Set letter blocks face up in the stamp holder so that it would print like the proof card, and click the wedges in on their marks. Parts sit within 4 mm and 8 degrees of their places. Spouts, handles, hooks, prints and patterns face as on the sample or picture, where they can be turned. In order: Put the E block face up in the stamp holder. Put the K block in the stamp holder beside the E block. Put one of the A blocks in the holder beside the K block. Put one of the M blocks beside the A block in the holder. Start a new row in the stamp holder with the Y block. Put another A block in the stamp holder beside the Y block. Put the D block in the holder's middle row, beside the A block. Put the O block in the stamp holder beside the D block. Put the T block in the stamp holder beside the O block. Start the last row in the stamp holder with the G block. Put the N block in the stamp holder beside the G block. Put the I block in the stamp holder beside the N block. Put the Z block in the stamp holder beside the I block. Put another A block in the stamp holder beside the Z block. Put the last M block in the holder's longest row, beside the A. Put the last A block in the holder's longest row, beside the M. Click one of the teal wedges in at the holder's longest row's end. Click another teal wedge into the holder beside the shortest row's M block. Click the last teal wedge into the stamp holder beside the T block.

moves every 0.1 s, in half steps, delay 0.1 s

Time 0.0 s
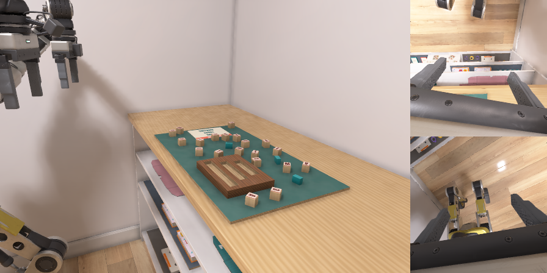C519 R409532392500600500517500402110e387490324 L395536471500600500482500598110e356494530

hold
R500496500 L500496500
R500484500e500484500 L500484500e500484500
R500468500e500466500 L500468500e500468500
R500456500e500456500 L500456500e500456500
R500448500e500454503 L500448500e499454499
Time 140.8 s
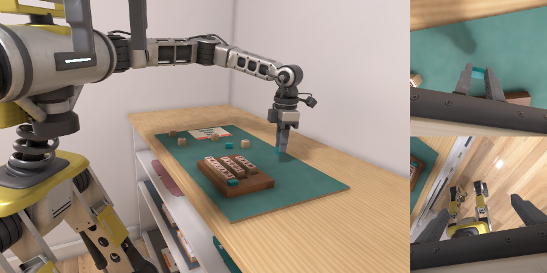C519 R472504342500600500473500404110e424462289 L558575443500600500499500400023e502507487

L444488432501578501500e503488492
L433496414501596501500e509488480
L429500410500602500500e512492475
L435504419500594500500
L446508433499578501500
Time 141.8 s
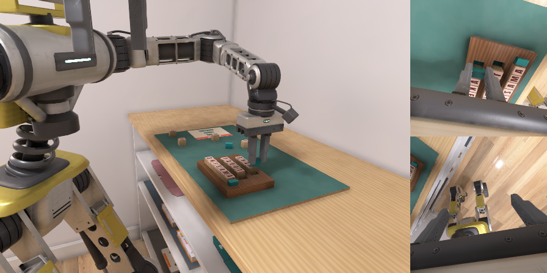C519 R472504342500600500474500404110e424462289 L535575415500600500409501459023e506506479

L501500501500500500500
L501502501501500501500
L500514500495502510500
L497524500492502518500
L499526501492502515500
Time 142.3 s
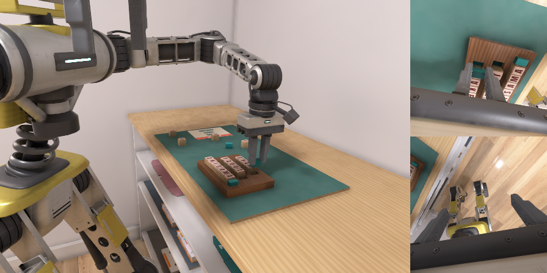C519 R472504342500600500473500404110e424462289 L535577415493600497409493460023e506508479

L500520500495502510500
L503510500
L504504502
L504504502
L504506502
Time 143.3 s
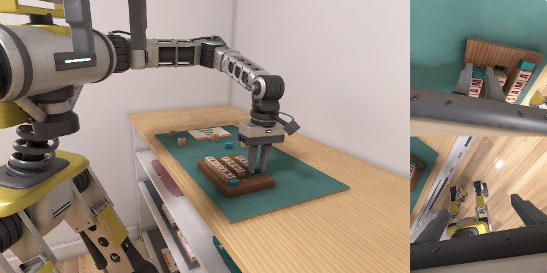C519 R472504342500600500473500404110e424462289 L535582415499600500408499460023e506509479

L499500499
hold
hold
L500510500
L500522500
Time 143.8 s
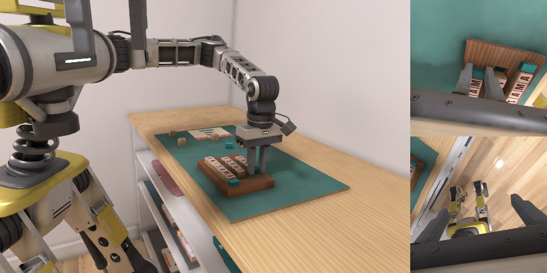C519 R472504342500600500473500404110e424462289 L535582415500600500408500460023e506509478

L499526501
L499534501
L499534501
hold
hold
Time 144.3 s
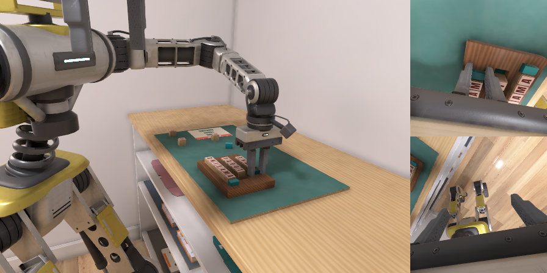C519 R472504342500600500474500404110e424462289 L536583415501600500408501460023e507510478

hold
L499516501
L499506501
L499500501
L499496501
L499494501
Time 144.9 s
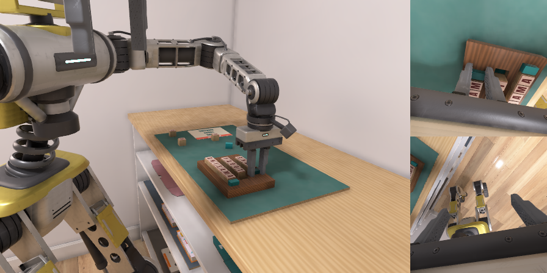C519 R472504341500600500473500404110e424462289 L536583415501600500408500460023e506510478

hold
L500494500
L499494499
hold
hold
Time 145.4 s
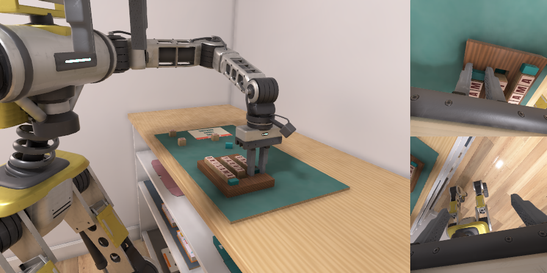C519 R472504342500600500473500404110e424462289 L535583415501600500408501460023e506510479

L500496500
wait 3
L499502501
L499508501
L499508501
hold
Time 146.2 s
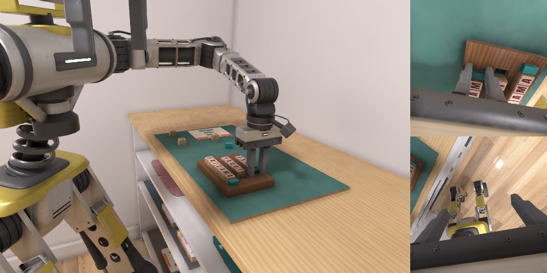C519 R472504342500600500473500404110e424462289 L535583415500600500408500460023e506510479

hold
L499504499500500500510
L499504499500500500507
L497504500
hold
L499498501
L499490501
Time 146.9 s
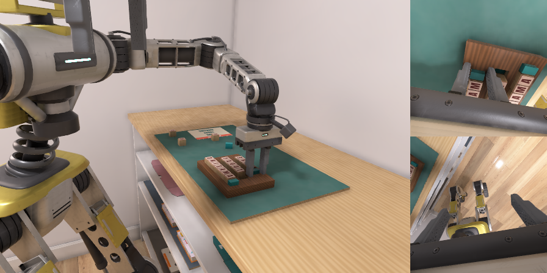C519 R472504342500600500473500404110e424462289 L535583415500600500408500460030e506510479

L500478500e499482501
L500468500
L498468513500504500500
L493476534500510500500
L487488562501516501500
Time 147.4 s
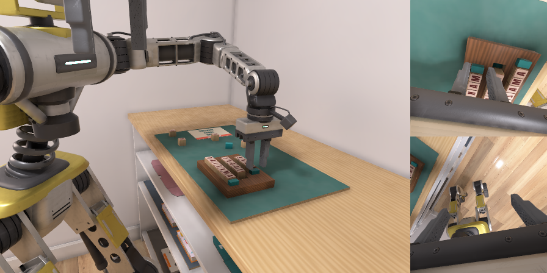C519 R472504341500600500473500404110e424463290 L535577417500600500408500462030e505506482

L483494593501524501500
L478498614500530500500
L473500624500534500500
L472502628500534500500
L473502626501534501500e411504581
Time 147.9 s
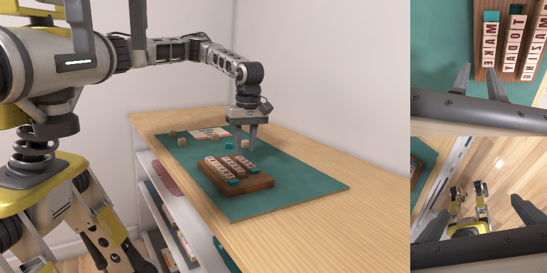C519 R472504342500600500474500404110e424463290 L529576444500600500401500486030e487508506

L475504619501532501500
L478508605500528500500
L485512580500520500500
L491512546503512500500
L497508520503506500500
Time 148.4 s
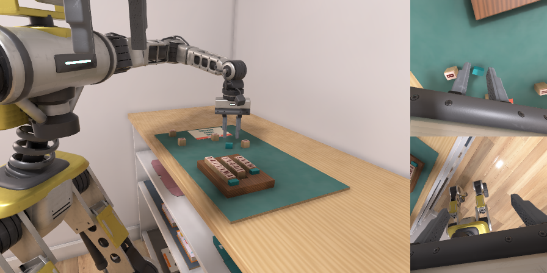C519 R472504342500600500473500404110e424463290 L523578471500600499401500510030e469511518

hold
hold
L500500500
hold
L500508500
L501524499
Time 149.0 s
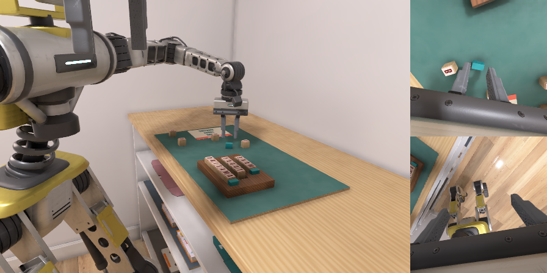C519 R472504342500600500473500404110e424463290 L523580472500600500401500512030e469511518

L501534499
L500532500500502500500
L500522500
L500510500
hold
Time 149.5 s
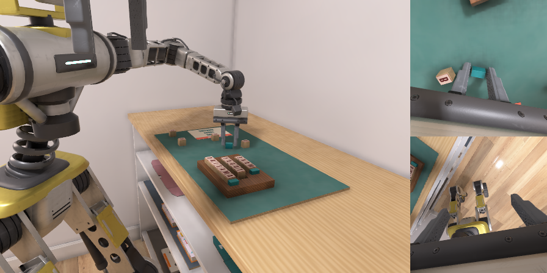C519 R472504342500600500473500404110e424463290 L523585472500600500401500513030e470511518

hold
hold
hold
L501498499
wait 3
L500500500500500500470
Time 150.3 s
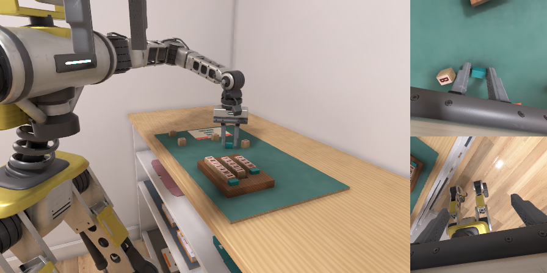C519 R472504342500600500473500404110e424463290 L523585472500600500401500513029e470511518

hold
hold
hold
L500496500
L500486500
L500472500
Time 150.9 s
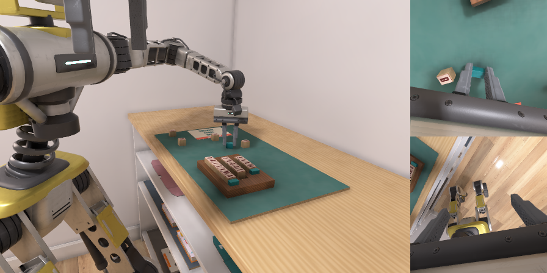C519 R472504342500600500473500404110e424463290 L523583472500600500401500513023e470511518

L500460500
L500456494500498500500
L502456482500494500500
L503466456500490500500
L504480425500482500500
